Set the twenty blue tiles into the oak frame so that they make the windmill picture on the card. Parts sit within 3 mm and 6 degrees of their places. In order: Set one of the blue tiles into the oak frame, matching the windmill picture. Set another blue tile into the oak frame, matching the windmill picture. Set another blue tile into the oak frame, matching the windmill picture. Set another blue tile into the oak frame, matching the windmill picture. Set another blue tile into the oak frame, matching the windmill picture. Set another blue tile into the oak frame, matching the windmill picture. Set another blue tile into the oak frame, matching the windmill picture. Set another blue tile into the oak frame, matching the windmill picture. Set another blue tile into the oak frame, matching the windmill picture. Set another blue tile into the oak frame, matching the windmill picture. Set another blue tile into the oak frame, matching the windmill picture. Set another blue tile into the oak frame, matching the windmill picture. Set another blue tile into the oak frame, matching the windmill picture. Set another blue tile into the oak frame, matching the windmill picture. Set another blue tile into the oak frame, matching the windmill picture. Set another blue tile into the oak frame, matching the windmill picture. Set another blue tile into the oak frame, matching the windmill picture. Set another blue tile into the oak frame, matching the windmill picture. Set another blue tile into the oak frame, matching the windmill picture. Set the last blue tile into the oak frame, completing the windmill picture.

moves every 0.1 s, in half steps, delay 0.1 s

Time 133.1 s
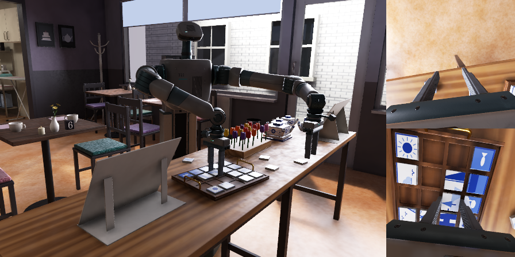C514 R528638573500600500436500577051e451535581 L644624593500600500433500426068e644544678

R497494508513500504500
R497508503525500508500
R499512493523500506500
R499510487510500501500
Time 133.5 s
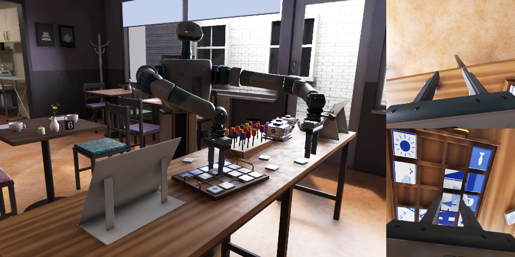C514 R528638574497600509436491577051e452535581 L644623593500600500433500426068e644544678

R496508490489500494500
R494512497476500493500
R494512497476500493500
hold
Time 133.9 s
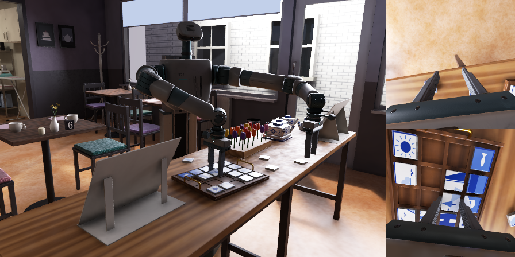C514 R528639573499600503436497577051e451536581 L644623593500600500433500426068e644544678

hold
hold
hold
R497506497499500499510
R497506497499500499503
